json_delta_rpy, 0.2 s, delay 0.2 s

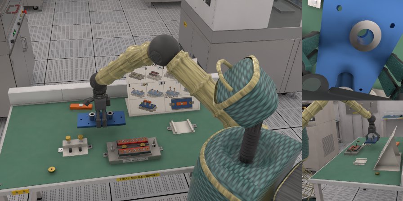R 869 -95 86, 0 0 -100, 79 -62 0, 110. Base. Camera -223 731 1122, 56 -61 -56, -73 -69 3

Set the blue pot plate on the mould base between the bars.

{"arm": {"position": {"x": -46.9, "y": -3.3, "z": 6.4}, "rotation": {"roll": 0.0, "pitch": 0.1, "yaw": 0.4}, "grip": 0.89}}
